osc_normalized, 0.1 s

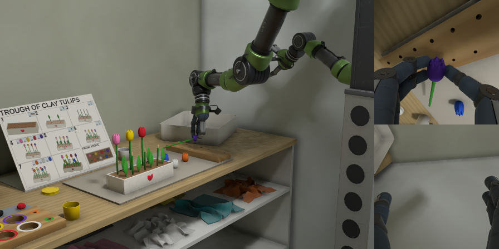R 572 -254 372, 99 -7 -12, 12 0 99, 126, tips 0 -75 146, 12 74 147, -12 74 147. L 585 148 86, 21 0 -98, -88 43 -19, 17, tips 0 18 144, 12 -16 147, -12 -17 147. Base. Camera -872 1472 611, 73 -64 -23, -66 -75 0

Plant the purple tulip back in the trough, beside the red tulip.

[0.000, 0.000, 0.000, 0.000, 0.000, 0.000, -1.00, 0.000, 0.000, 0.000, 0.000, 0.000, 0.000, 0.000, 0.000, 0.000, -0.015, 0.040, 0.032, -0.056, -0.037, 0.067, 0.96, 0.000, 0.000, 0.000, 0.000, 0.000, 0.000, 0.000, 0.000, 0.000, 0.000, 0.000, 0.000]
